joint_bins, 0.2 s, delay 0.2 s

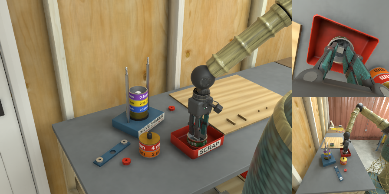R joints 127 31 33 118 -72 -47 53, 642 -169 65, 0 0 -100, -18 98 0, 26. Torso joints 637. Camera -89 432 718, 78 -40 -48, -46 -89 0

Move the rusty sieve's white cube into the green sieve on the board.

127 127 127 128 127 129 128 57 128
